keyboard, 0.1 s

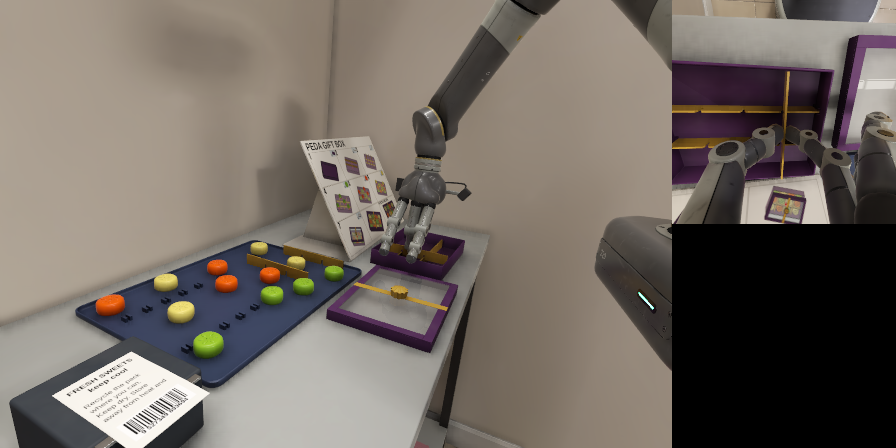R 202 289 823, -6 99 -10, -50 -11 -86, 0, tips 0 -12 176, 30 111 168, 0 10 178, -30 111 167. Base. Camera 1156, 2 29 96, 100 -6 0

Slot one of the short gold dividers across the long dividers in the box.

> f4
